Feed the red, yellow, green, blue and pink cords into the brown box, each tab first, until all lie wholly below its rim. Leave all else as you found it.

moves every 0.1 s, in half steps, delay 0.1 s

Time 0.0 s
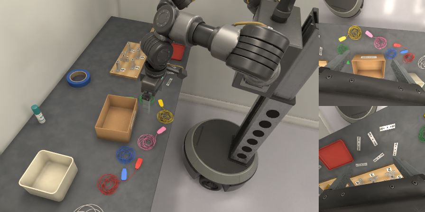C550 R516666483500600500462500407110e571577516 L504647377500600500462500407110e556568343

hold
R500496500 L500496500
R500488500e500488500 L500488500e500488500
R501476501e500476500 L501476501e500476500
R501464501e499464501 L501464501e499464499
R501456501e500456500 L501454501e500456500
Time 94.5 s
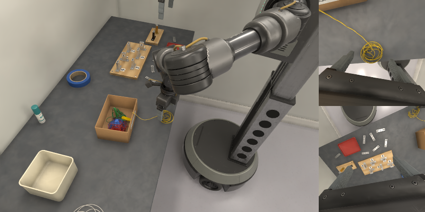C550 R516618483500600500462500407110e571529516 L520691399500600500553500585094e523587349

L500538500
L500532500
L500518500
L500506500499500501460
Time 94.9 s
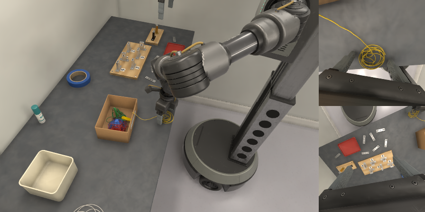C550 R516618483500600500462500407110e571529516 L519697399500600500553500585088e522590350

L501500501499500501460
L501502501500500500460
L501502501500500500490
L500502500500500500490
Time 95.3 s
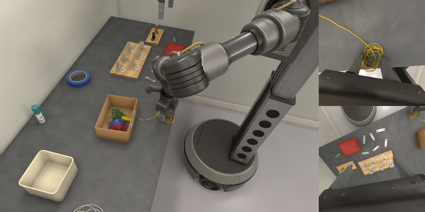C550 R516618483500600500462500407110e571529516 L520698399500600500553500585038e522591350

L500502500500500500490
L500502500500500500490
L500502500500500500490
L500502500500500500490
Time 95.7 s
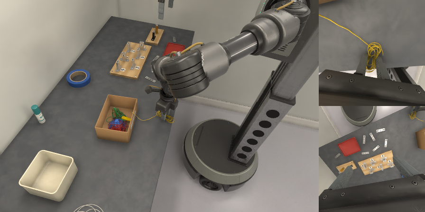C550 R516618483500600500462500407110e571529516 L520697399500600500553500585014e522591350

L500502500500500500493
L500502500500500500493
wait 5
L500486500
L500466500
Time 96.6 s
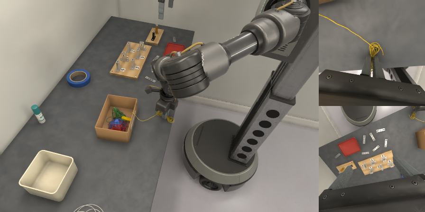C550 R516618483500600500462500407110e571529516 L519698399500600500553500585006e522591350

L500438500e504460490
L500416500
L490400499500498500500
L476396497501494501500
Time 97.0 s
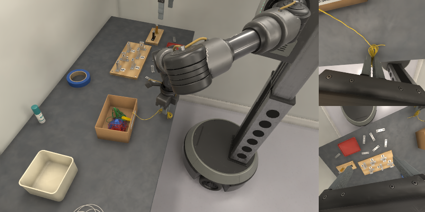C550 R516618483500600500462500407110e571529516 L519684399500600500553500585006e524581346

L456402492504486501500
L440410489507480501500
L427414488507476501500
L424416488509474502500e515460489
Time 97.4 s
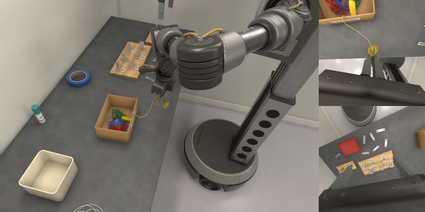C550 R516618483500600500462500407110e571529516 L510665397498600504543497590006e529573341

L424418488507474504500
L424418488507474504500
L424418488507476504500e503458506
L423418487509476502500e501454511
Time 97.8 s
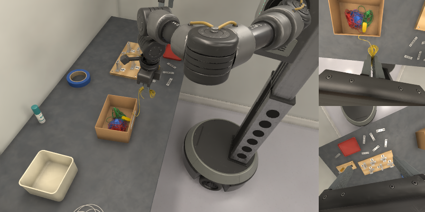C550 R516618483500600500462500407110e571529516 L495648395495599509527492596006e531565340

L423418487507476504500e498456514
L426422487507476504500e495456520
L429424490507476504500e494452524
L434430489506478503490e493460526
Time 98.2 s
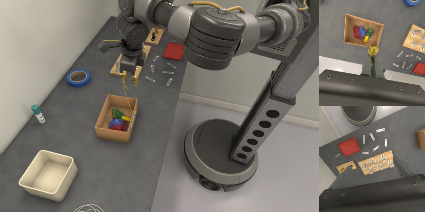C550 R516618483500600500462500407110e571529516 L479632393491599514511487599006e530556344

L449444491506484503500e491476522
L466462493503488503500
L483482495
hold
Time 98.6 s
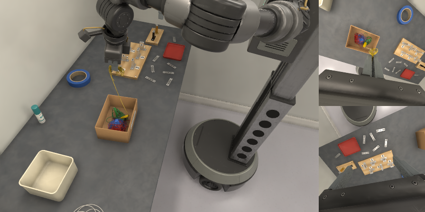C550 R516618483500600500462500407110e571529516 L470622391488598517500483599003e529552347

hold
hold
hold
hold
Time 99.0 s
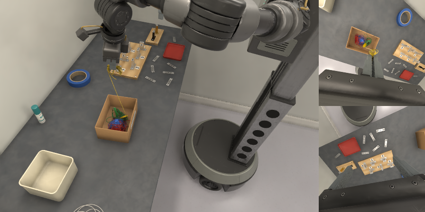C550 R516618483500600500462500407110e571529516 L469621391488598516500484599003e529552347

hold
hold
hold
hold
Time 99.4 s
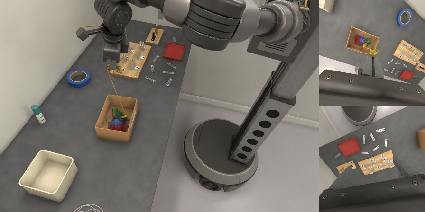C550 R516618483500600500462500407110e571529516 L469621391488598516500484599003e529552347

hold
hold
hold
hold
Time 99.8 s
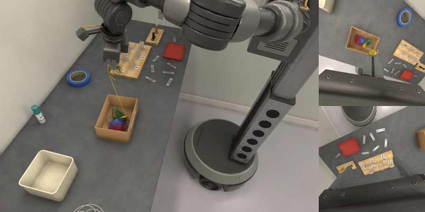C550 R516618483500600500462500407110e571529516 L469621391488598516500484599003e529552347

hold
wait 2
L499516501
L499536501497500497500
L500564500496500496500
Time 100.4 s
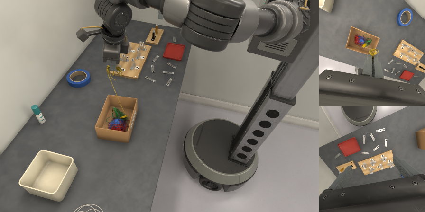C550 R516618483500600500462500407110e571529516 L469624391488598516500484599003e529552347

L500586500494500495500
L500606500494498495500
L501616501491498495500
L501618499491500495500e473546524
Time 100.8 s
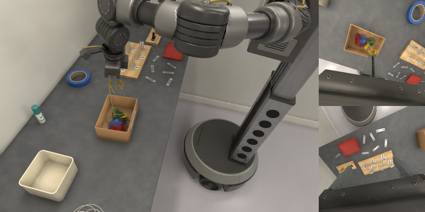C550 R516618483500600500462500407110e571529516 L469645391493599511499489599003e524562350

L501618499491500495500e471546533
L500618500491500495500e472548534
L501618501491500495500e472560537
L500610500491500495500e474568535
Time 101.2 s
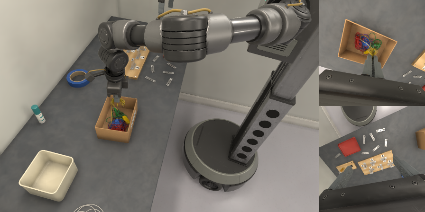C550 R516618483500600500462500407110e571529516 L469666391497600505499495600003e519569356

L500598500493500496500e478566534
L500574500494500497500
L503552500496500499540
L501526501
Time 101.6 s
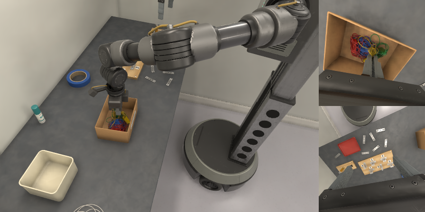C550 R516618483500600500462500407110e571529516 L469685391500600500499500600003e514583364

L500510500
hold
hold
hold
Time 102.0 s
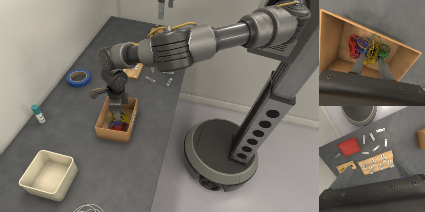C550 R516618483500600500462500407110e571529516 L469687391500600500499500600043e514584365

hold
hold
hold
hold
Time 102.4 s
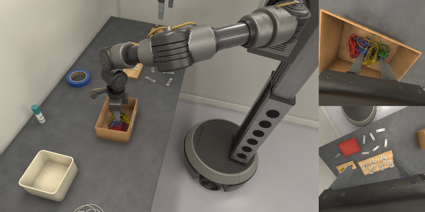C550 R516618483500600500462500407110e571529516 L469687391500600500499500600043e514584365

hold
L500482500
L501460501
L503432500
L507414498499500501540
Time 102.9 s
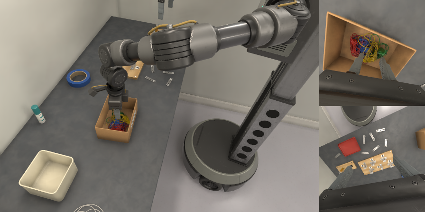C550 R516618483500600500462500407110e571529516 L469680391500600500499500600043e515579363

L513414498499498510540
L520424496498494523540
L527434494497492533540
L532436494498492538539
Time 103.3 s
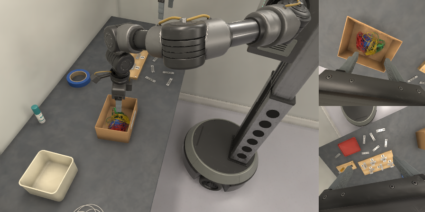C550 R516618483500600500462500407110e571529516 L473664390486599499496501600085e522571351

L535438494498494538500
L535438494498494538500
L529448494497494533500e533486463
L522460496499494526500
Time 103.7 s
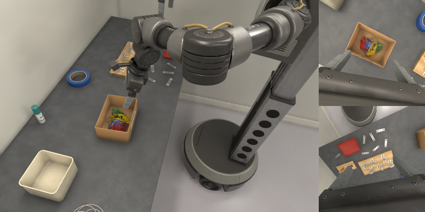C550 R516618483500600500462500407110e571529516 L480652388460592496491500600109e531569339

L513478498
L506492500499498504500
hold
hold
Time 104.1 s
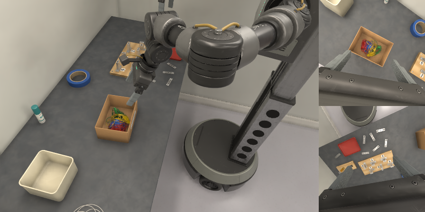C550 R516618483500600500462500407110e571529516 L481649388455589495489500599109e532568338

hold
hold
hold
hold
hold
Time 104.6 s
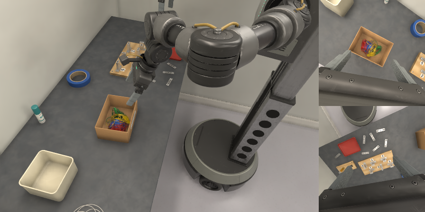C550 R516618483500600500462500407110e571529516 L481649388455589495489500599109e532568338

hold
hold
hold
hold
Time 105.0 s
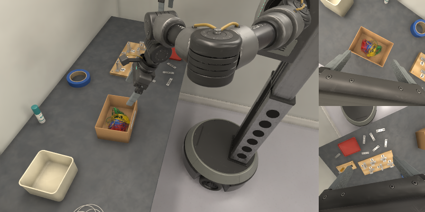C550 R516618483500600500462500407110e571529516 L481649388455589495489500599109e532568338

hold
hold
hold
hold
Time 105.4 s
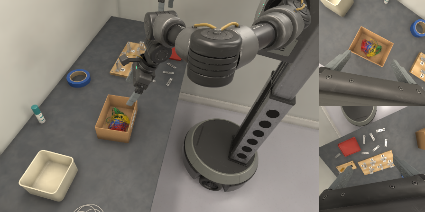C550 R516618483500600500462500407110e571529516 L481649388455589495489500599109e532568338

done
